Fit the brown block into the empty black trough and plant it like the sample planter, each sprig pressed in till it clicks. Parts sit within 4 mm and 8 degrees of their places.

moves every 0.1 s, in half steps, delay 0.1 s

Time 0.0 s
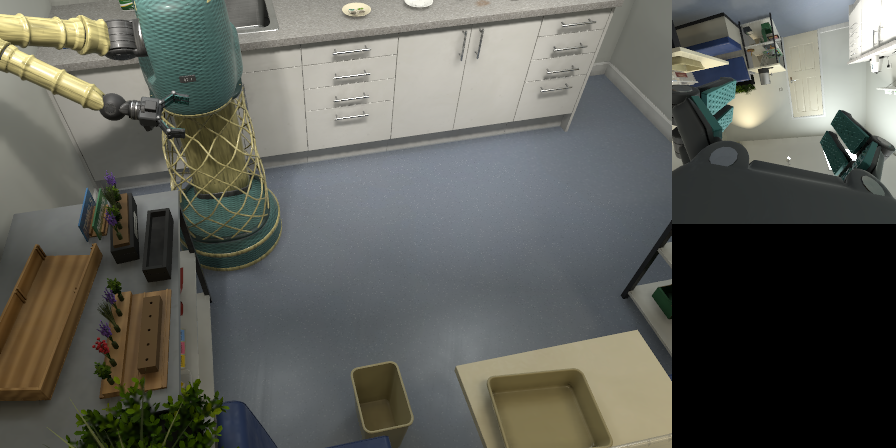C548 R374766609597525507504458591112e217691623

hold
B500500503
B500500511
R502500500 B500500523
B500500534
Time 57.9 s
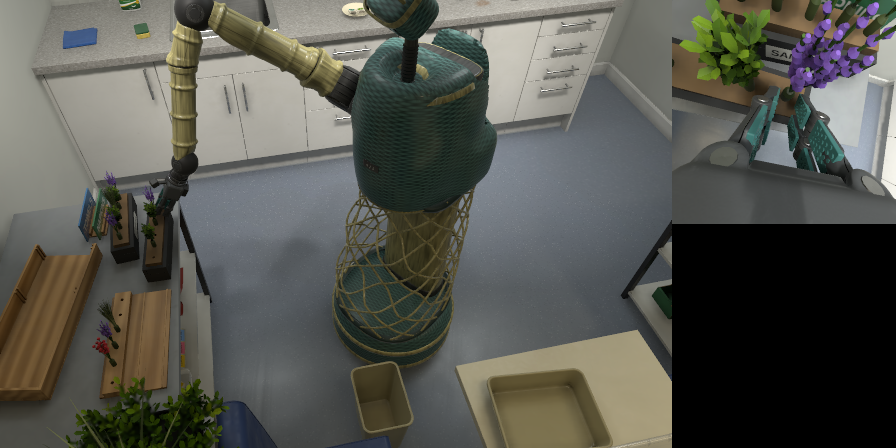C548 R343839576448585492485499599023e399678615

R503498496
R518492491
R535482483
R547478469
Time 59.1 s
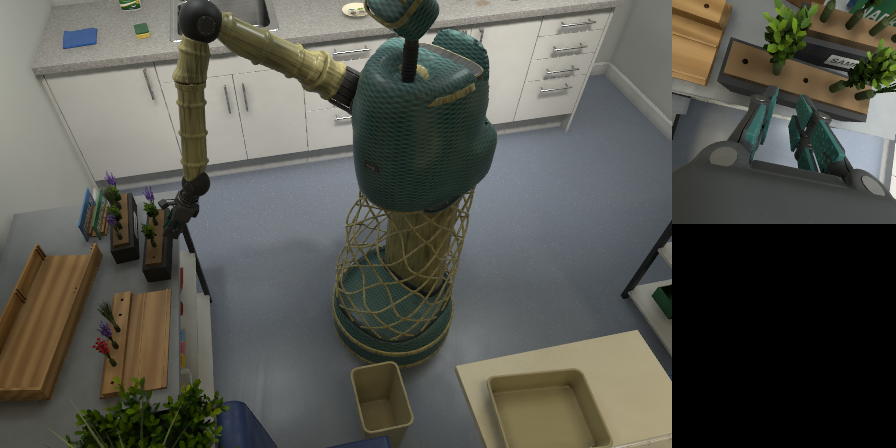C548 R358834540448585493485499599026e412673577

R496510396
R494512396
R490512397e544530404
R486512398
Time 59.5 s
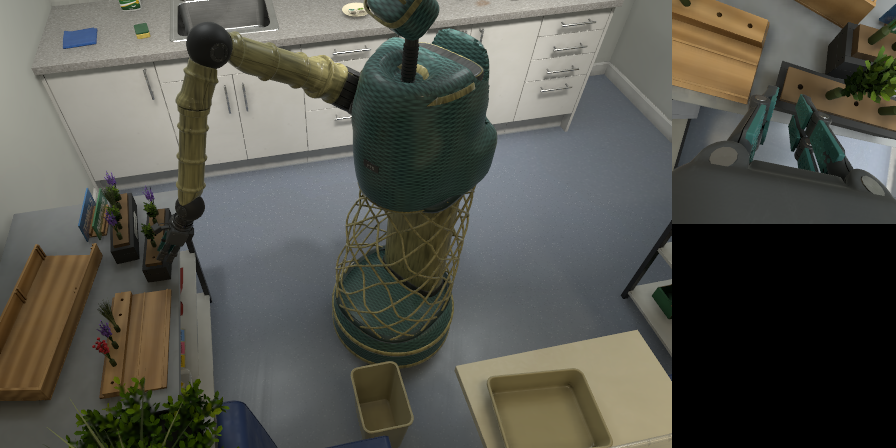C548 R356836516448585493485499599026e422678553

R484514398
R482512396e524544437
R480512398e488548474
R475512403e468550495
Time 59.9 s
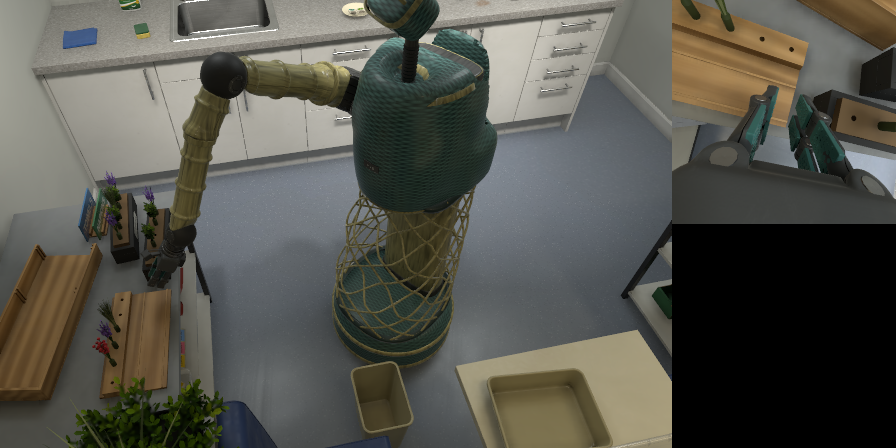C548 R353839493448585493485499599026e427688539

R473512404e464554498
R475510415e470552497
R479506432e479544495
R483502455
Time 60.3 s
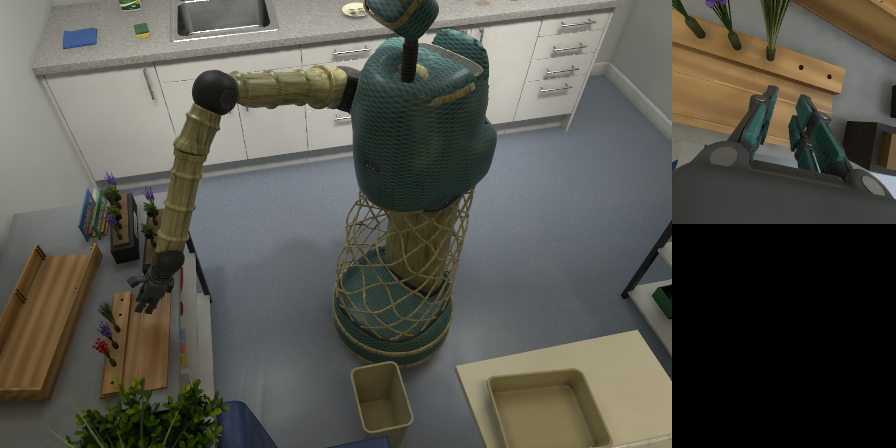C548 R347842473449586493485499599026e420700538

R488500474
R492500487
R495498491
R499498494
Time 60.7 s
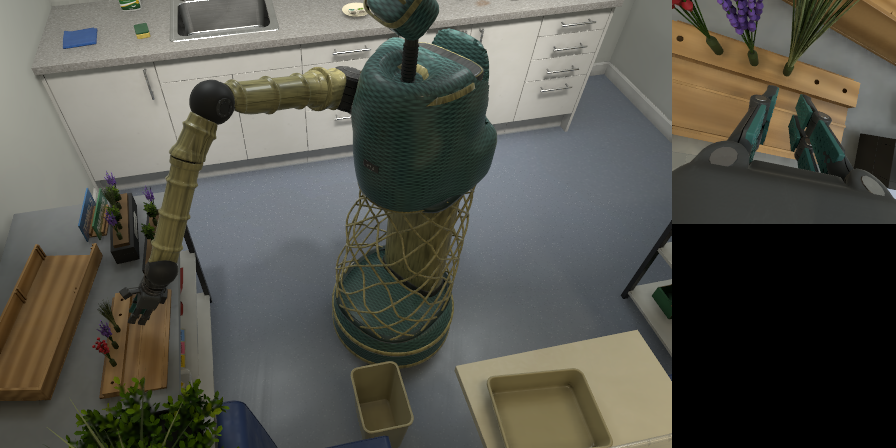C548 R344842468448585493485499599026e418703538

hold
hold
hold
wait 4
R486512498
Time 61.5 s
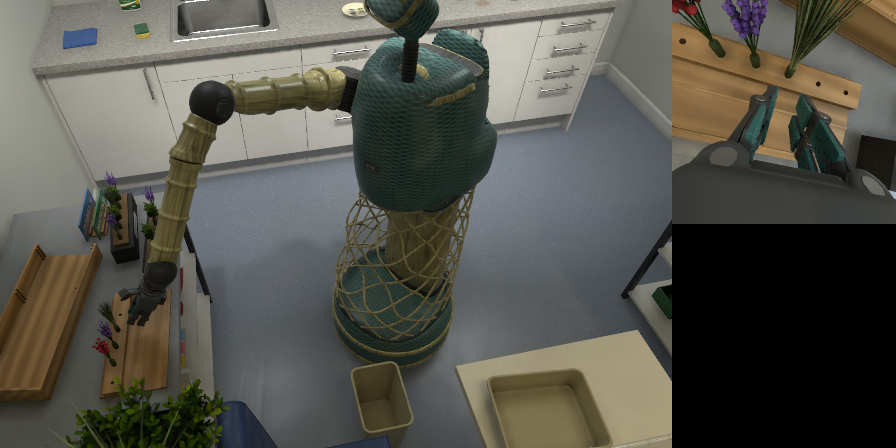C548 R344842467448585493485499599026e418703538

R472524496498498500500
R461536494
R455538493498500502500
R459530493
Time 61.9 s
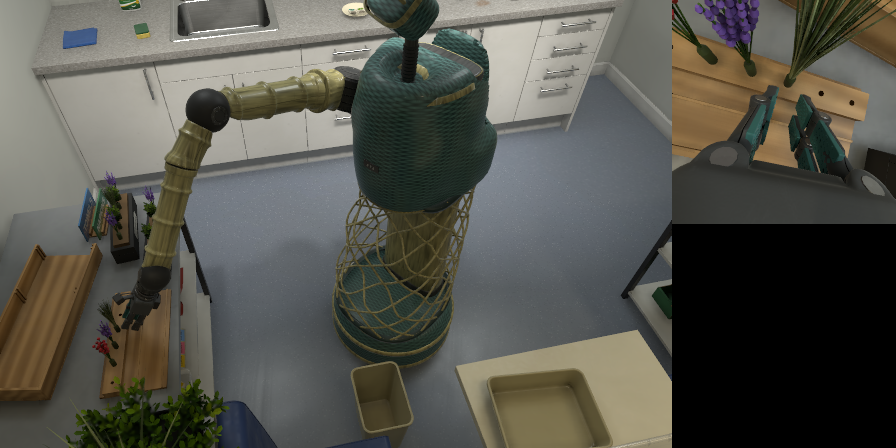C548 R336849466448585492484500599026e413713539

R469518493
R484508497
R496502499500500500500
hold
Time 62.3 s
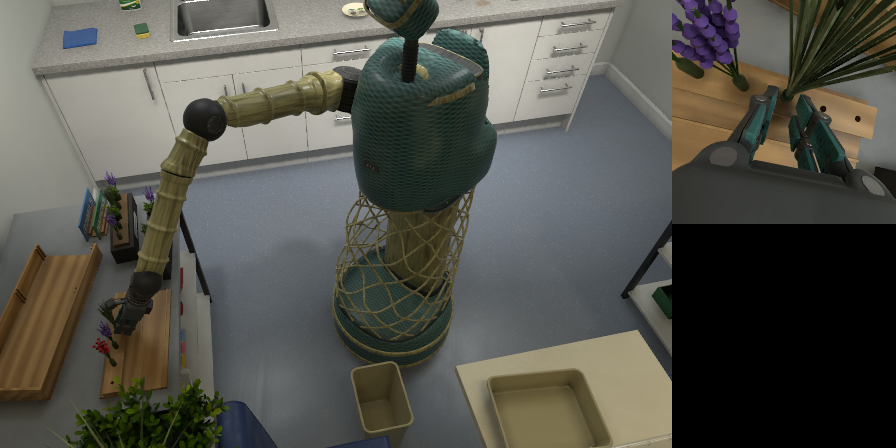C548 R332852465448585492484500599026e410718540

R502500498500500500484
hold
hold
R500498500
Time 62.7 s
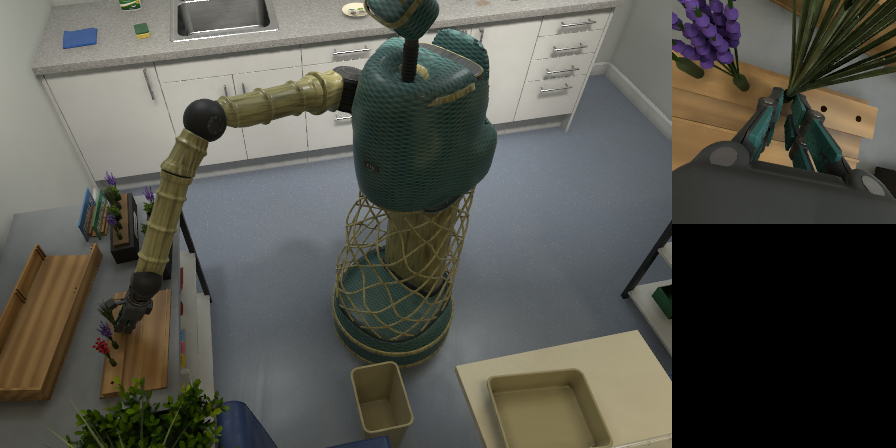C548 R332852465448585492484500599013e410718540

hold
hold
hold
R502480500e509482497
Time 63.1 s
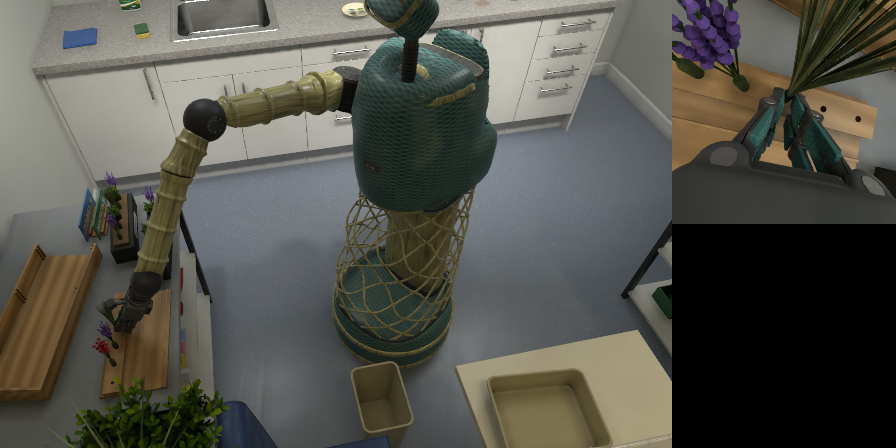C548 R332852465448585492484500599012e410718540

R504458503e507464507
R512448514e508450513
R523450532e514436516
R537450548
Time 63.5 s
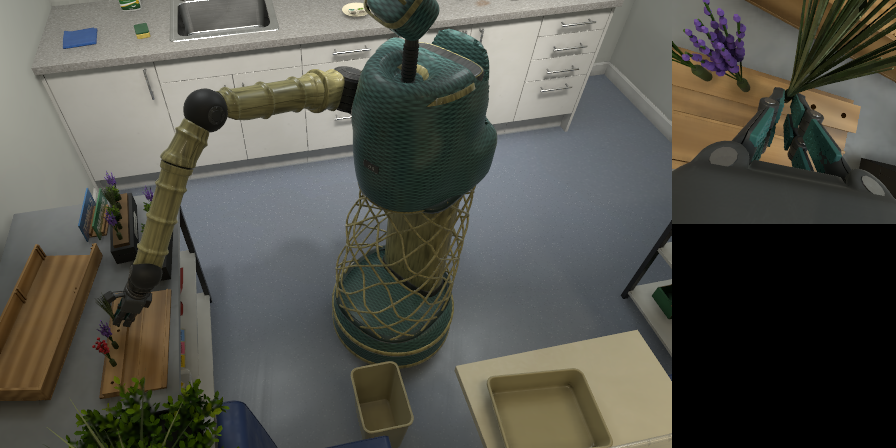C548 R335842468448585491484501599012e413707542

R544446566
R550448577
R549454583502500500500e546410514
R547462587e551420508
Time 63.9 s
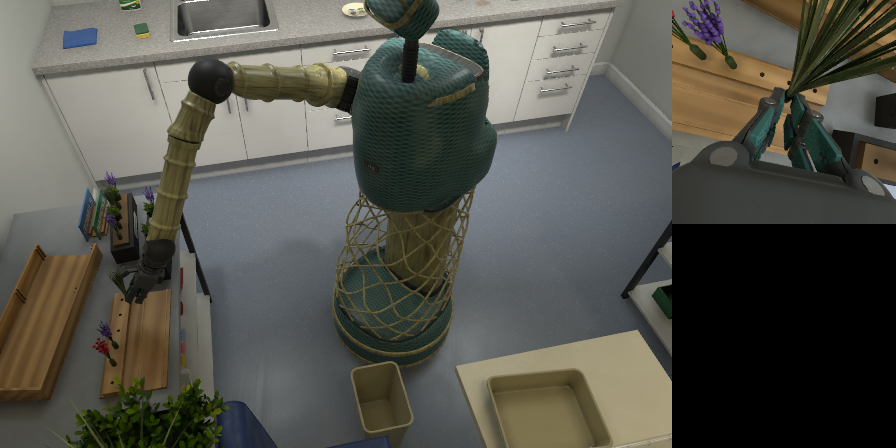C548 R345831484448585491484501599012e422687546

R547468588e549428508
R541474596e547436508
R537478599e539446512
R534486601e507454542
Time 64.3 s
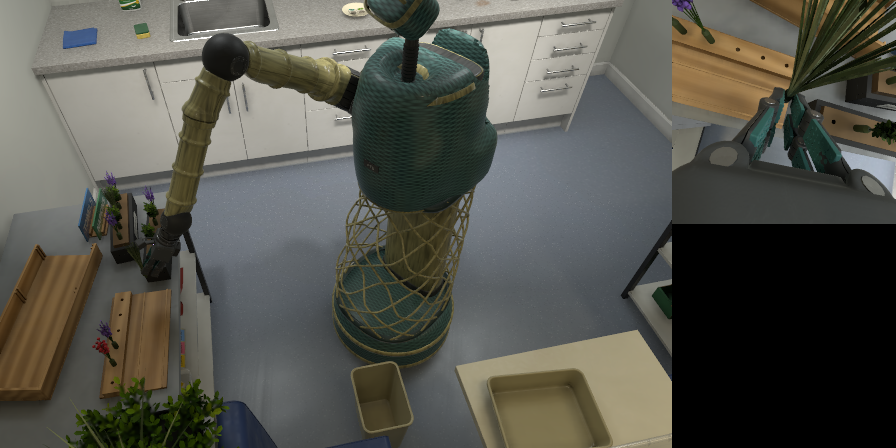C548 R354825505447585491484500599012e432672547

R528494604e471462578
R519500606e450472599
R514506603e445484605
R506510602e445494605
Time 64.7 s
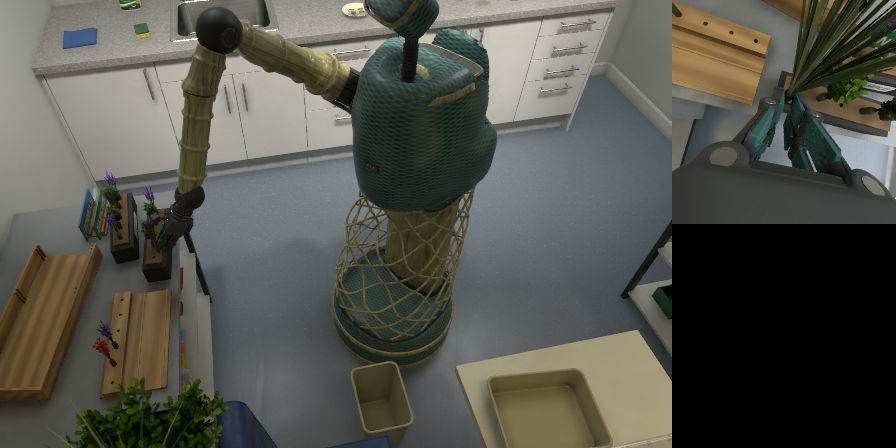C548 R359825527448585491484500599012e422666569

R496514599e448502599
R482518586e452512583
R469522570e459518566
R458522550e467522541
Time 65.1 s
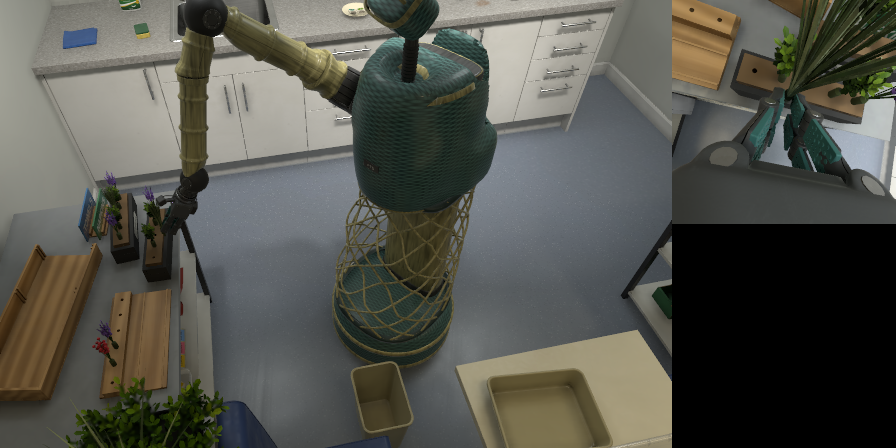C548 R356829547448585491484500599012e411668588

R455518529e474522520
R461512514e485518506
R473508504e492512499
R484504499e495508495
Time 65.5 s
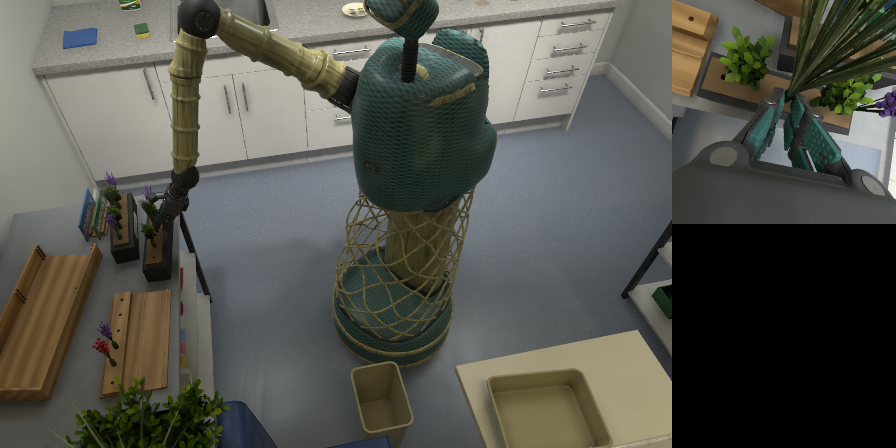C548 R347832551448585491484500599012e407672591

R492502499e497504495
R496500499e498502498
R498498498e500502498
hold
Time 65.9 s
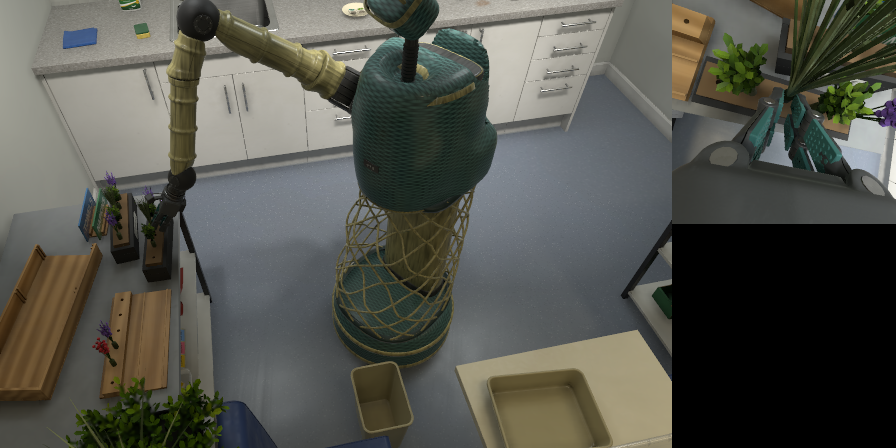C548 R346833551448585492484500599013e407673591

hold
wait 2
R502506498
R502514498
R500518498
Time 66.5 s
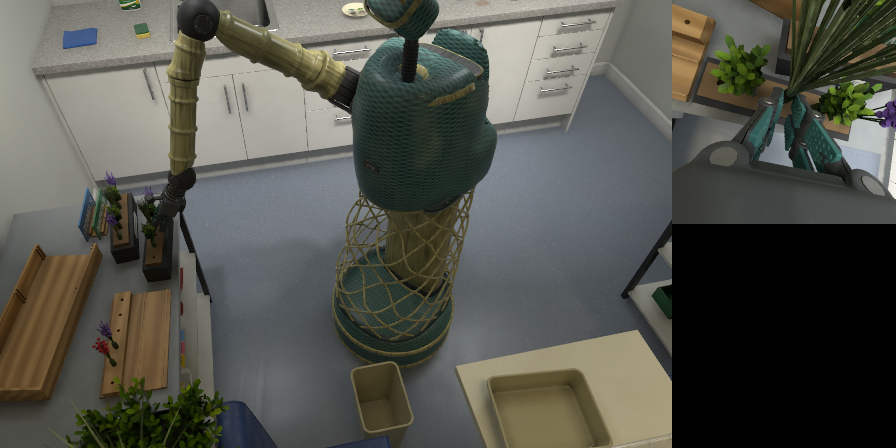C548 R346834550448585492484500599013e406674591

R500520500500500500490e485518506
R502522500e485520506
R502522500e485520506
R500520500500500498500e488518498
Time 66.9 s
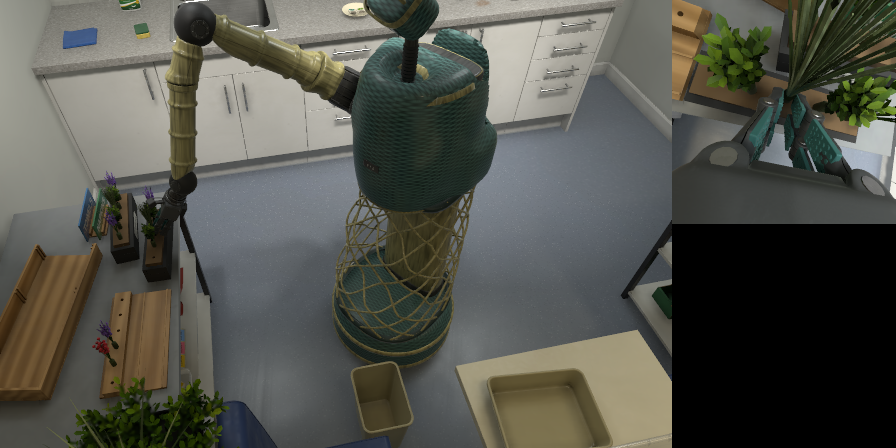C548 R346838550448585492484500599013e403678591

R498520498501500496500e491516492
R498528498501500492500e495516483
R496536499e496520477
R496536499e495518479
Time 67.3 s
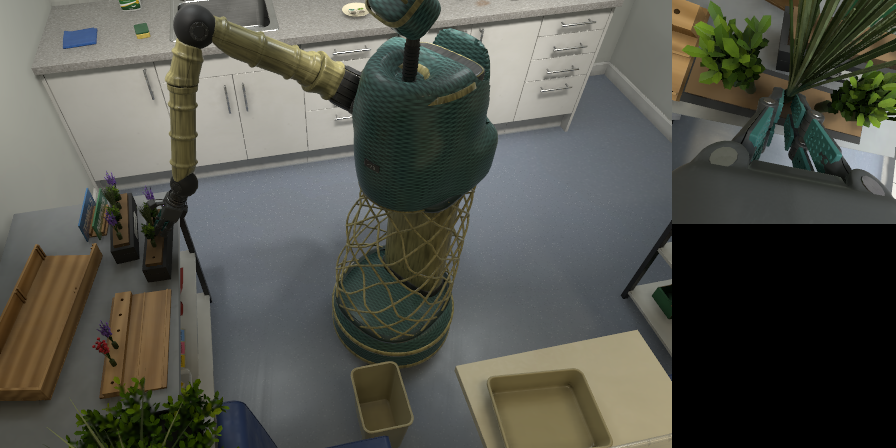C548 R346839551447585492485500599013e402679592

Re498516477
R496534499502498488500e498514477
Re497514479
hold
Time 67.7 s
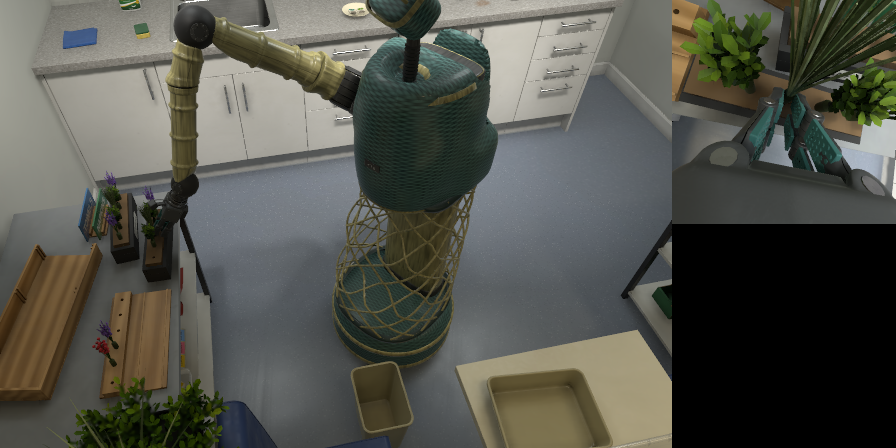C548 R346839551447584492485500599013e402679591

hold
R498516498501498494500
R502502498501498496510
R502498498
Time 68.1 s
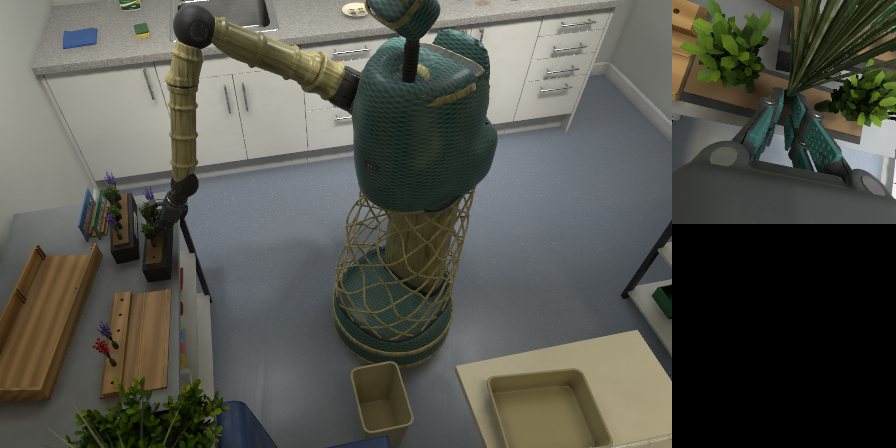C548 R346839551447584492485500599013e403679592

R502498498500500498500
R502496500
R502498502
Re497500504
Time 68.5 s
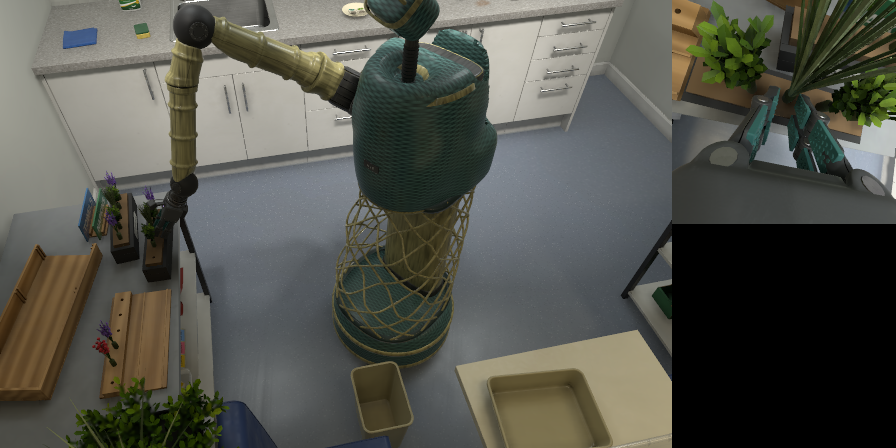C548 R346839550448585492485500599023e403678591

hold
hold
hold
hold
R517498493
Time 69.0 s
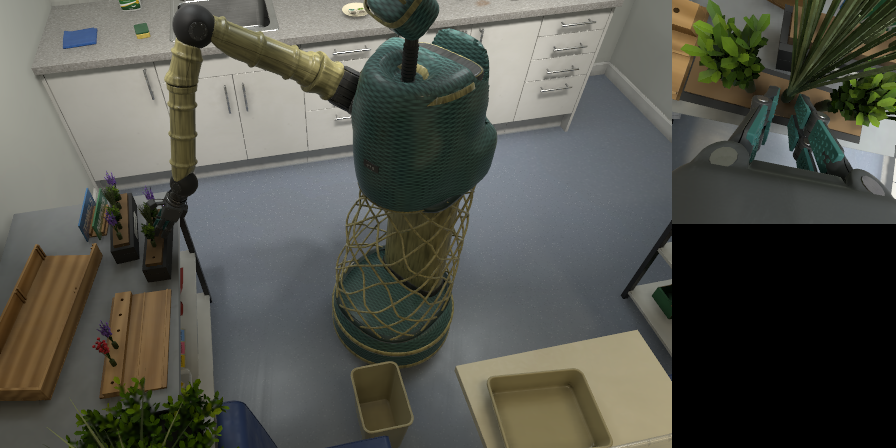C548 R346839551448585492485500599023e403678592

R535498485
R540496468
R537496447e520496453
R530498424e528500427
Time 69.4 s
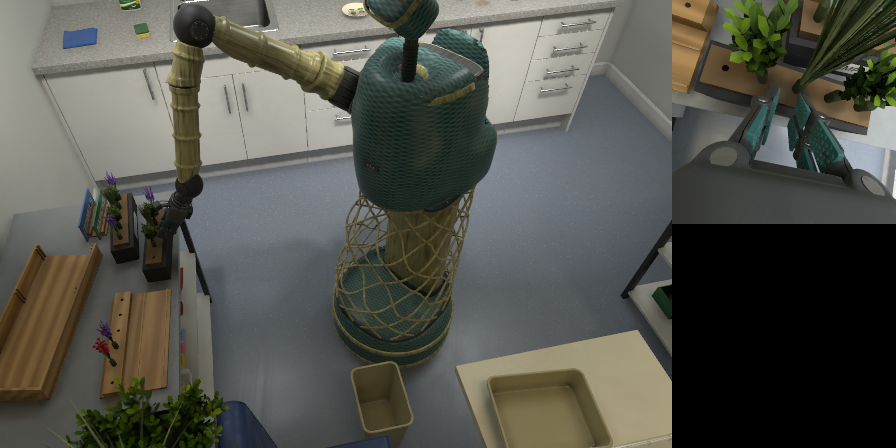C548 R353838545448585492485500599023e405677586

R521500406502500500503e535502406
R512498399502500500503
R506498398
R501500395
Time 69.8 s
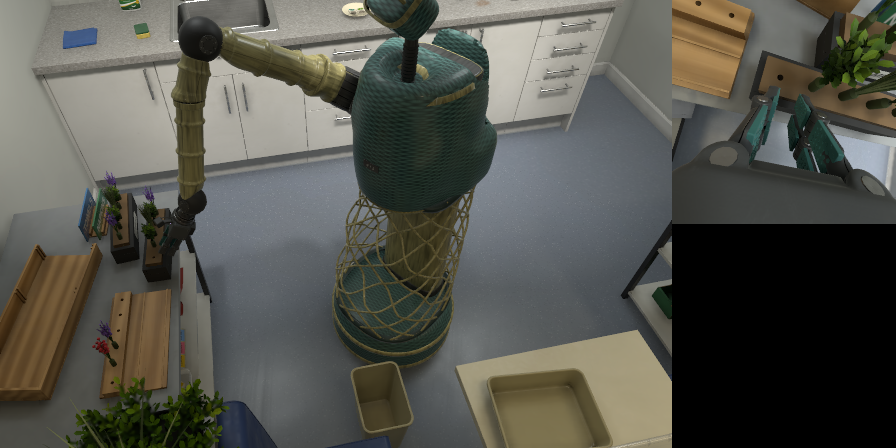C548 R356838525448585493485499599023e415678564

R497502394
R492502395e553524409
R490500397e542530426
R490502397
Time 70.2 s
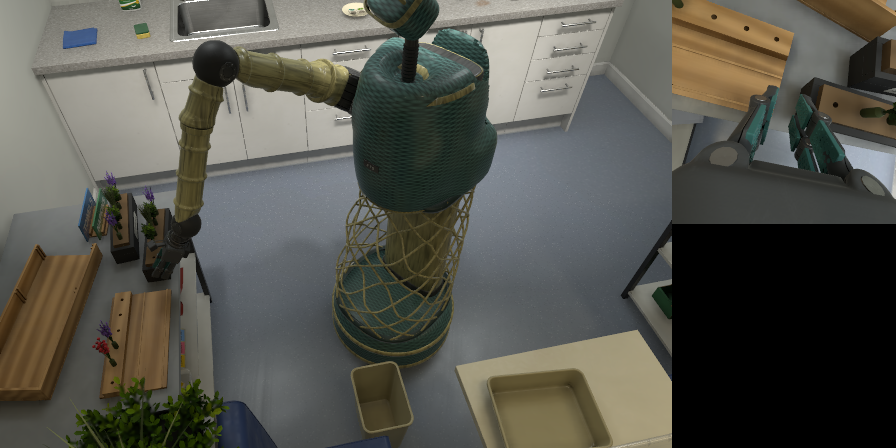C548 R355838502448585493485499599026e427684543

R488504399
R484504398498500500500
R484504398
R484506398
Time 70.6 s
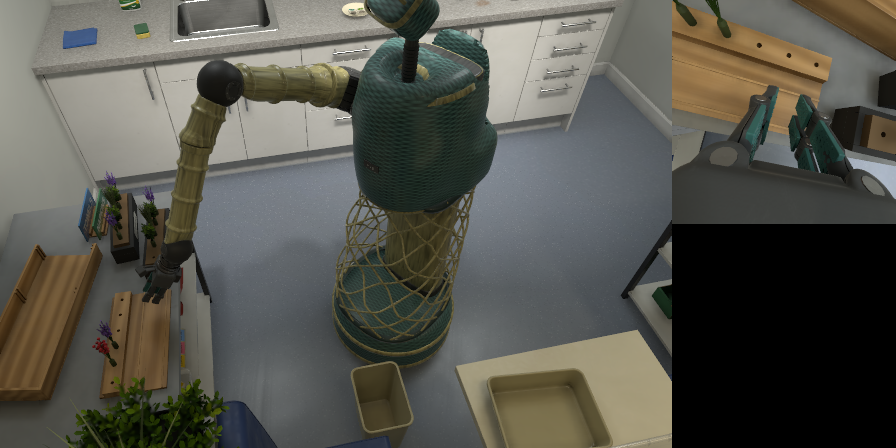C548 R352839479448585493485499599026e423694539

R483508402e483560479
R485508417e489556478
R486508435e493548483
R489506456e496536487
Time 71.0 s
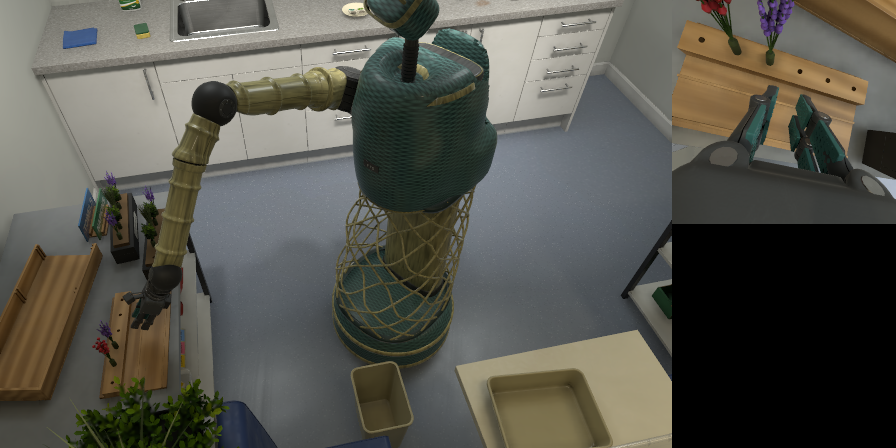C548 R348841459448585493485499599026e419707535

R494504473
R499502480
R500502488
hold
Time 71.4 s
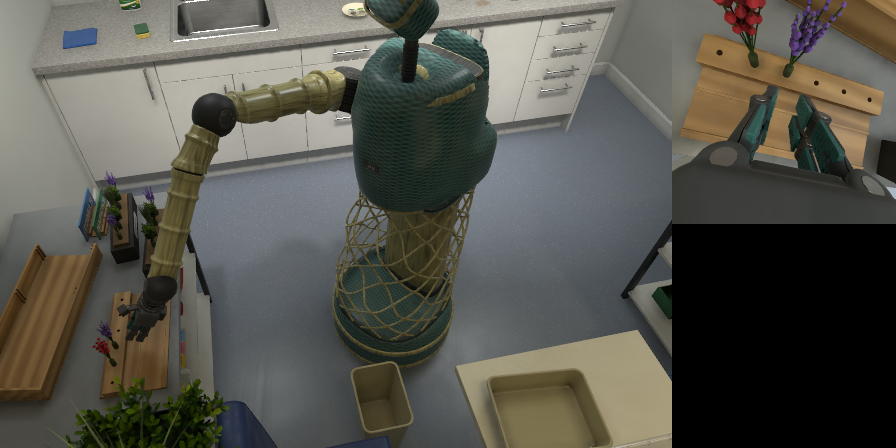C548 R347842453448585493485499599026e419711533

hold
hold
hold
hold
R486512498
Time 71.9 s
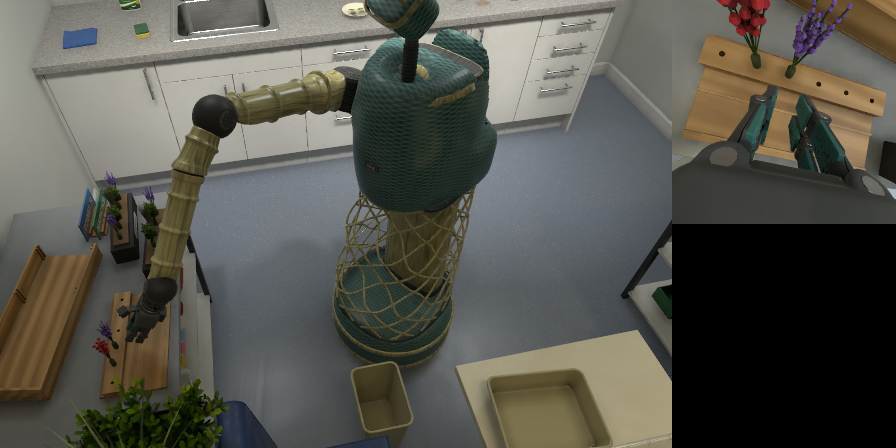C548 R347842453448585492485499599026e419711533

R472524496
R459534493
R453538492
R459530493
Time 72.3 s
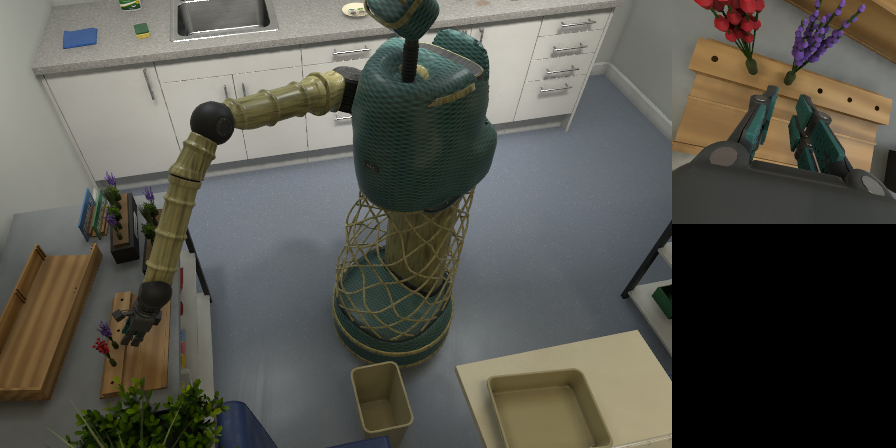C548 R340848452448585493485499599026e414721534

R470520495
R484508497
hold
R500498498
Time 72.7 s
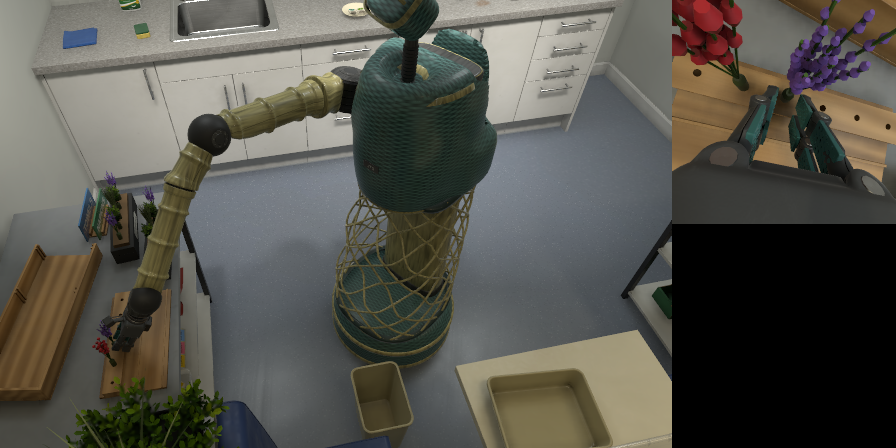C548 R334852451448585493485499599026e412727535

R502498498498498500484
hold
R500498500500500500500
hold
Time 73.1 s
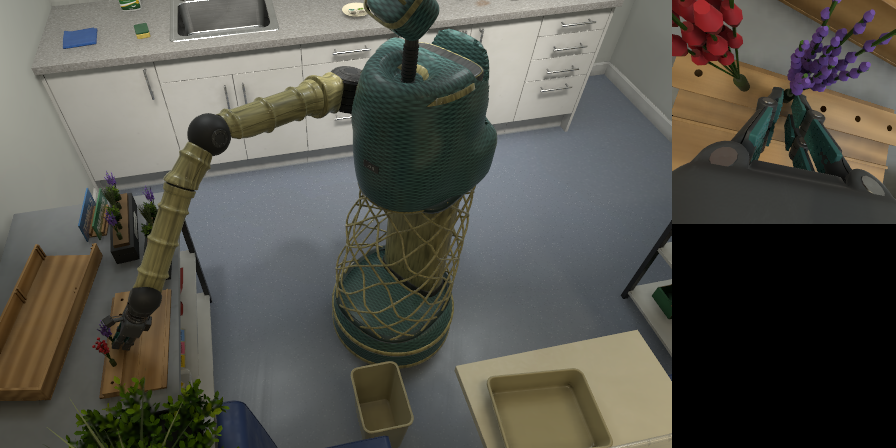C548 R334852451448585492484500599013e412727535

hold
hold
hold
R500480500
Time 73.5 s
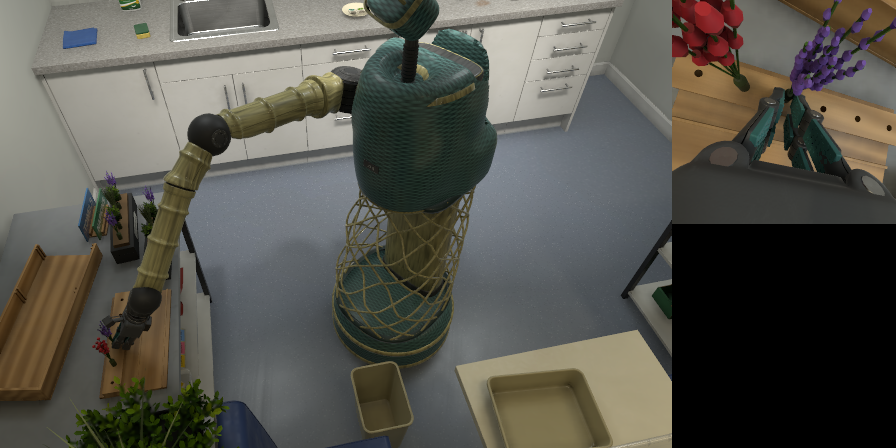C548 R334852451448585492484500599012e412727535

R501462506e505464505
R508458528
R514464553
R516464578
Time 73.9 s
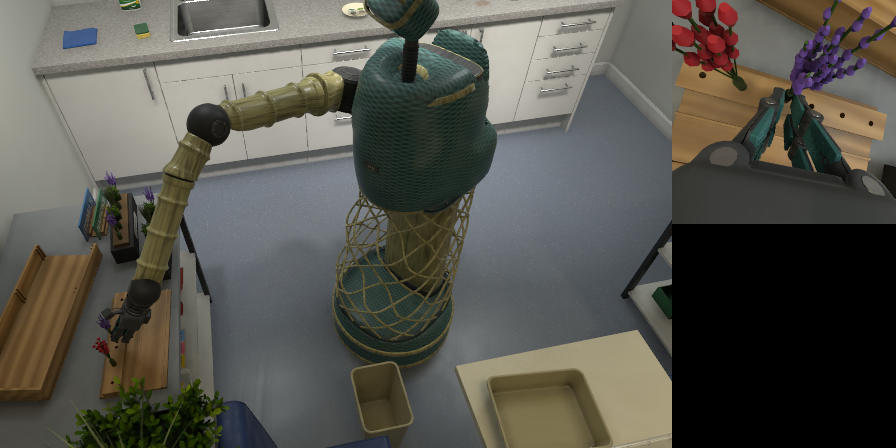C548 R336844457448585492484500599012e413715538

R520464592
R521464599e515410533
R522466601
R522470603
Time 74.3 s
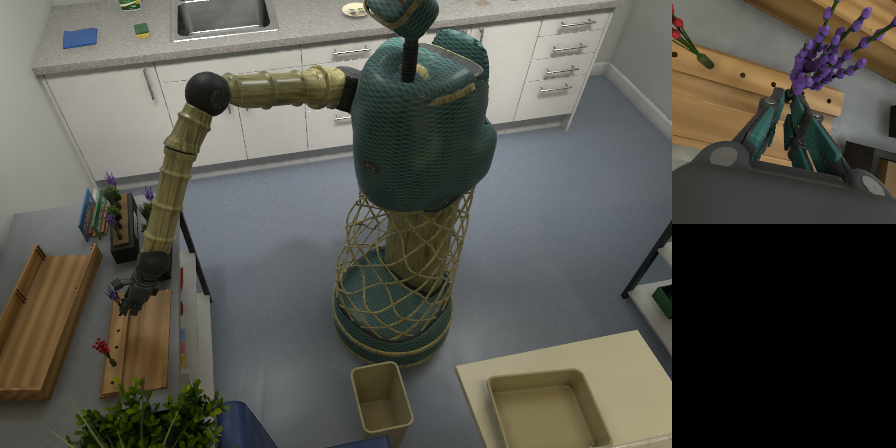C548 R340836477448585491484500599012e416695545

R520476604
R519482606502502500500e530440517
R519488608e533448509
R521492607
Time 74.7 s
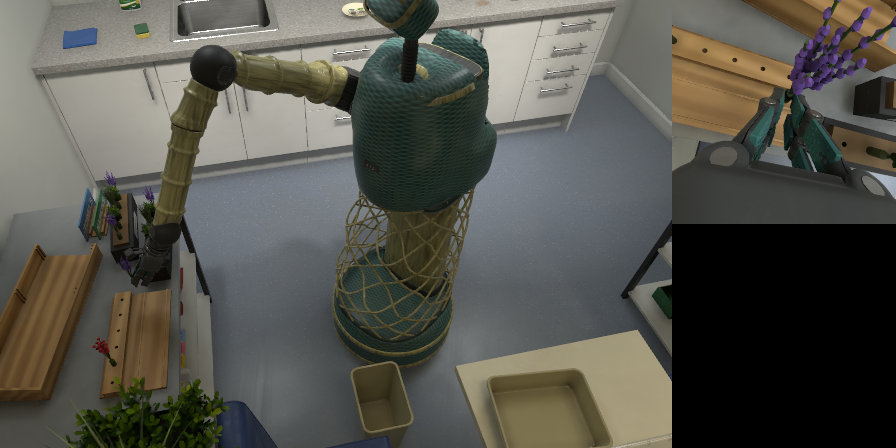C548 R345832501447585491484500599012e423681549

R520496602
R516502592
R512504577
R510502552
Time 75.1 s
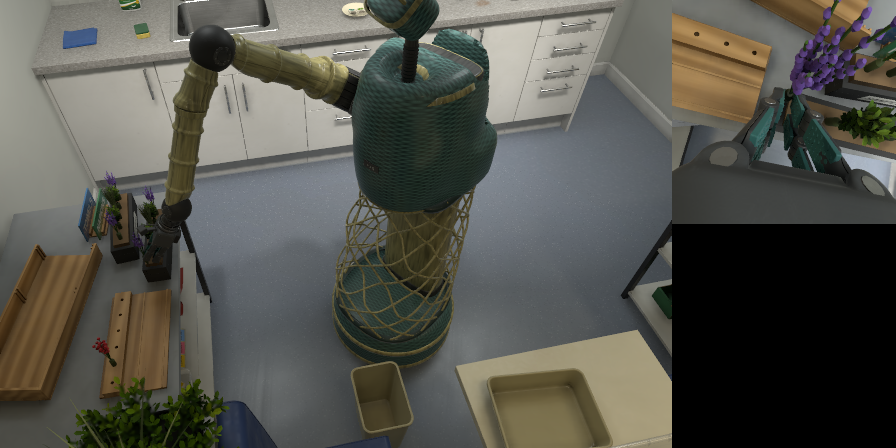C548 R348832521447585492485500599012e418675562

R509500532
R505500517
R502502511
hold
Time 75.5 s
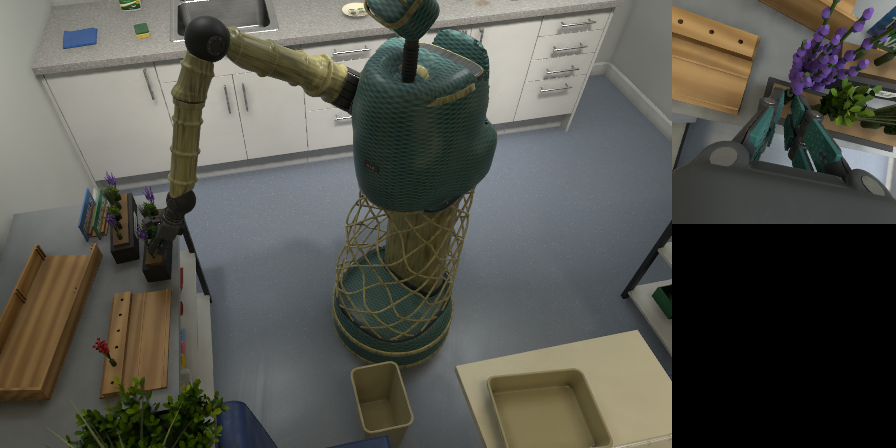C548 R350832526448585492485500599013e416674567

R499500504
hold
R502498498
hold
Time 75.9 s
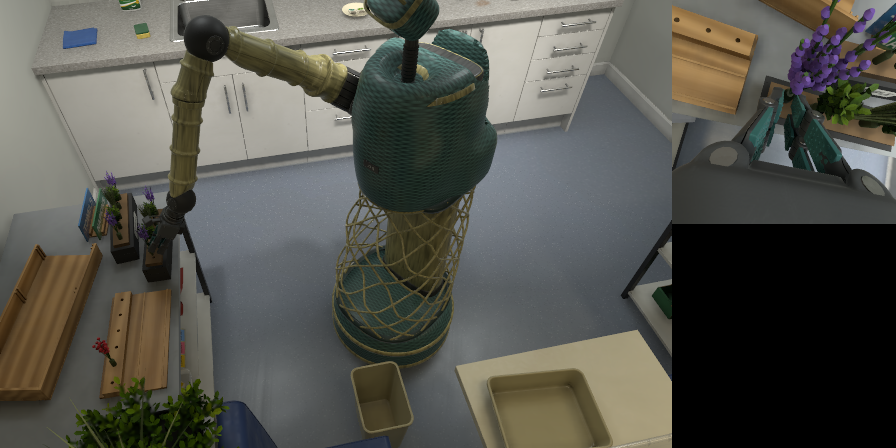C548 R350832526448585492485500599013e416674568

hold
R500500498
R500502498
R500508498
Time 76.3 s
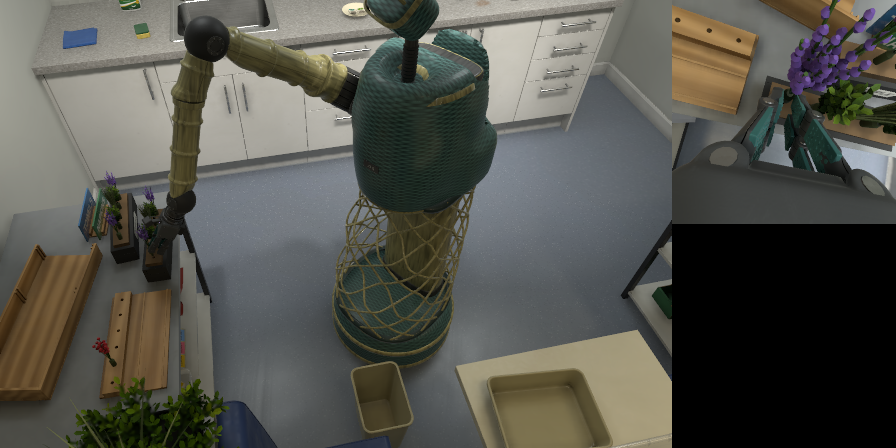C548 R350832526448585492485500599013e416675567

R500512498
R502516500
R502518500500500500490
R500520500e480518509
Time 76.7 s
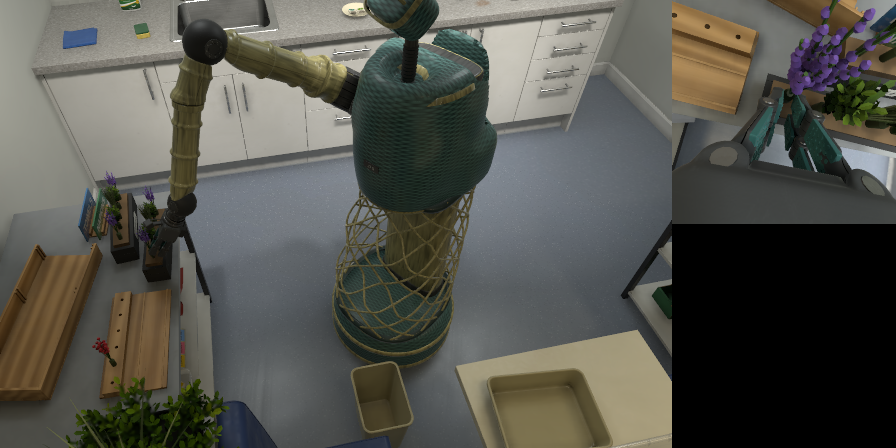C548 R350836526447585492485500599014e414677567

R500522500
R500522500500500498500
R498520498501498496500
R498528498501498492500
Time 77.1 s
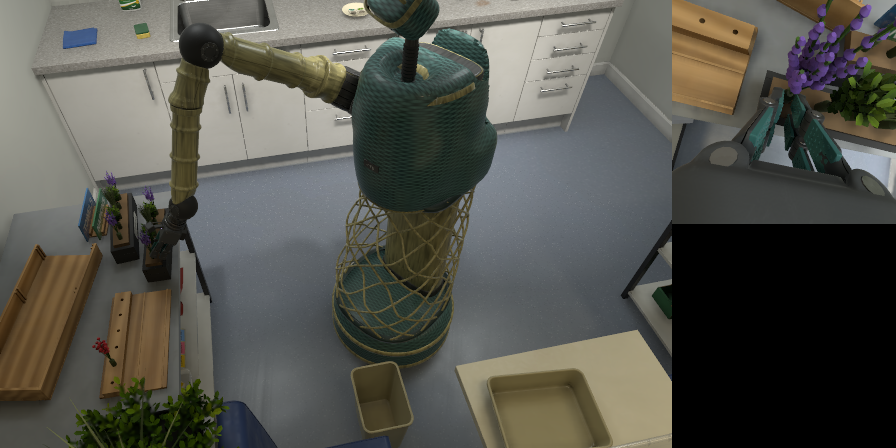C548 R350838526447585492485500599013e411680568

R496534497
R496534497502500490500
hold
hold
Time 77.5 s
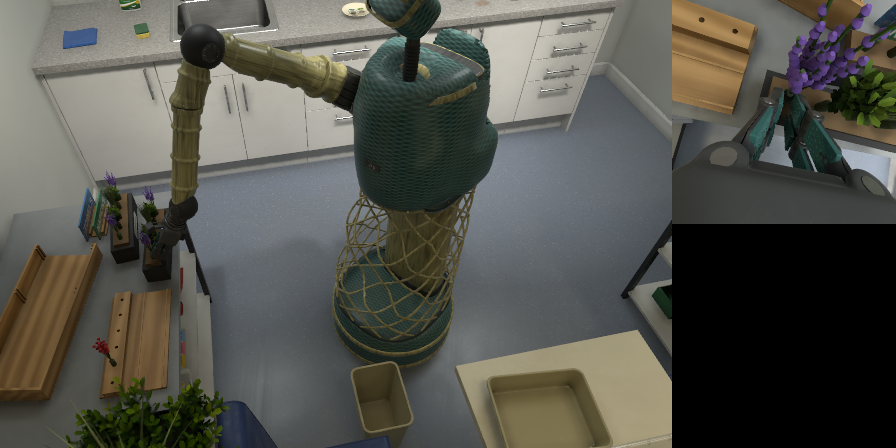C548 R350839526447585493485499599013e411681567

R498516498501498494500
R500502498500498498510
R502498498
hold
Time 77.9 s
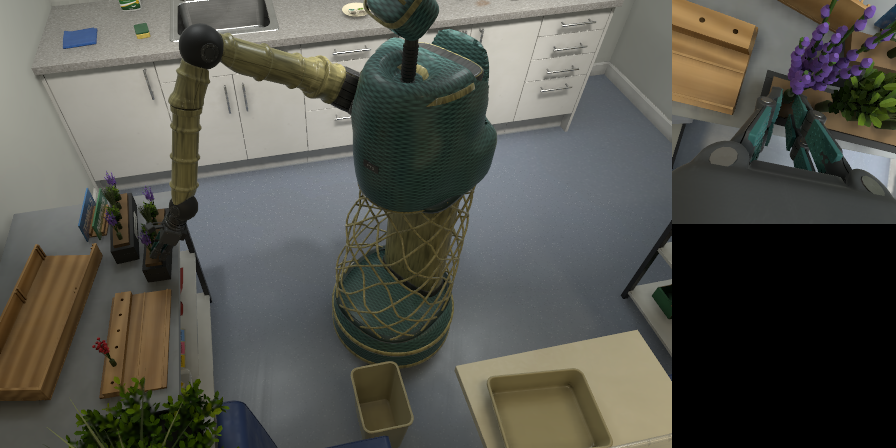C548 R350839525447585492485499599023e411680568

hold
R501498504500500500500
R499500504
hold
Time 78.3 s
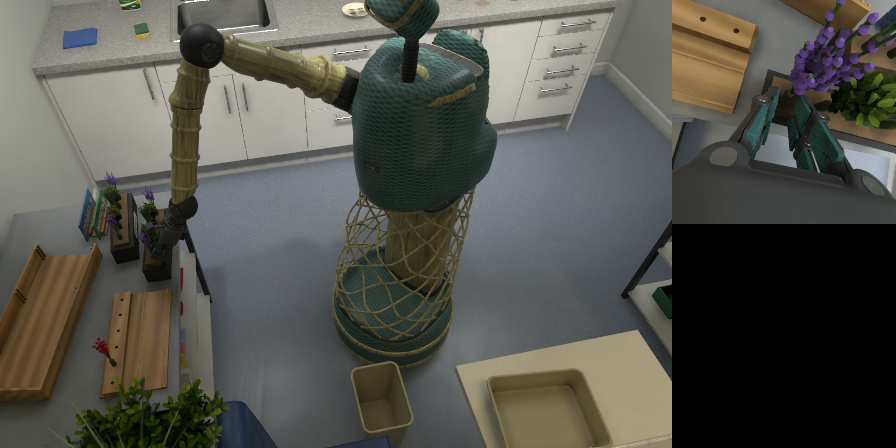C548 R350839526448585492484499599023e411680568

R500498498
hold
R504496499
R518484501
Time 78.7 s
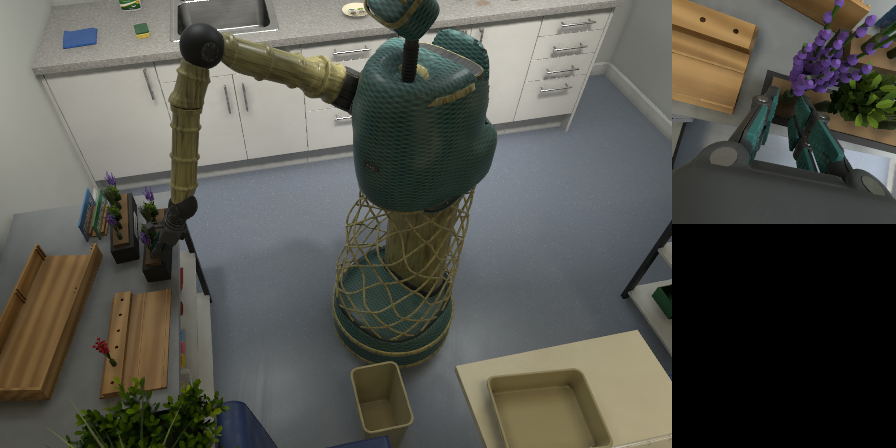C548 R350838526448585492484499599023e412679568

R534468505500500500509
R551448508
R563436510500500500534e544436519
R567432511e550434518
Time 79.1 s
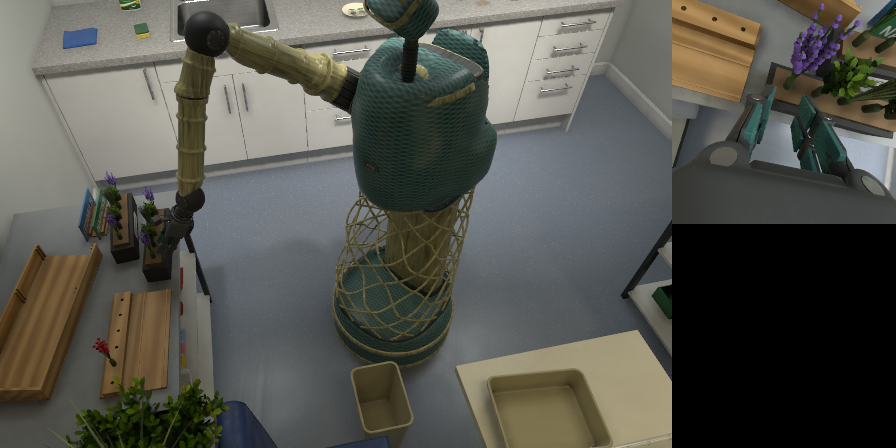C548 R360828527447585492484500599044e418669571

R563436510500500500526e557436513
R549450508e550450506
R536466506e538466502
R518482503e520482499
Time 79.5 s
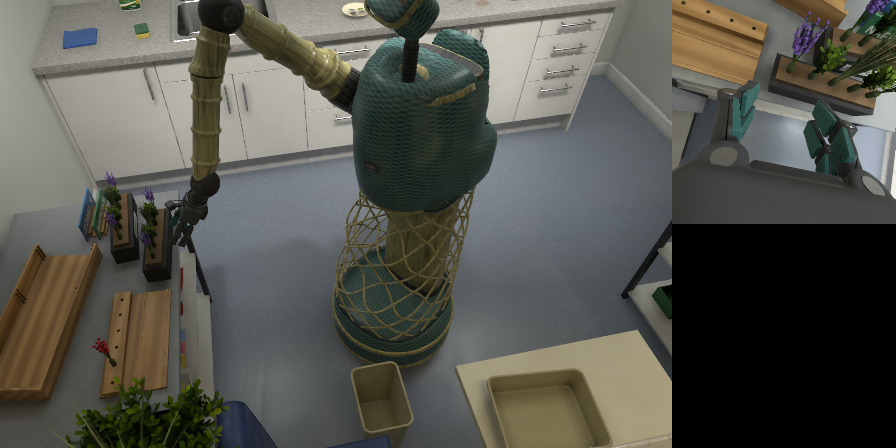C548 R372817529447585492484500599070e428658574

Re509494497
hold
hold
hold
